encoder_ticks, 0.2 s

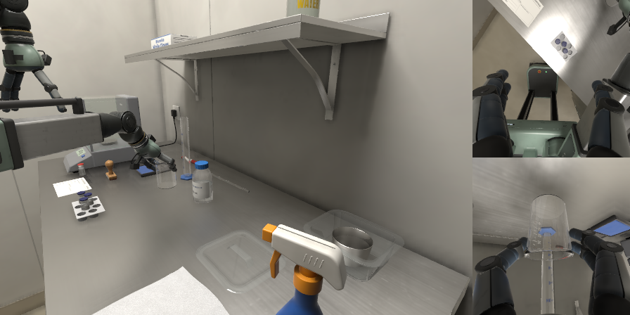R joints 12 88 167 -3 -48 -85, 775 -332 87, 62 -17 -77, 26 96 0, 63, tips 0 -44 145, 12 35 147, -12 36 146. L joints -29 116 208 0 -115 119, 550 -103 325, 1 0 -100, 0 -100 0, 126, tips 0 75 145, 12 -74 147, -12 -74 147. Torso joints 688. Camera -37 -704 397, 94 12 -31, 13 -99 0
2183,3047,167,2013,1501,1078,63,0,-44,145,12,35,147,-12,36,146,1723,3363,208,2048,737,3397,126,0,75,145,12,-74,147,-12,-74,147,688

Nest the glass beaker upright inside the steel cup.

2194,3099,146,1997,1448,1102,48,0,-31,144,12,25,145,-12,26,145,1723,3363,208,2047,737,3397,126,0,75,145,12,-74,147,-12,-74,147,688
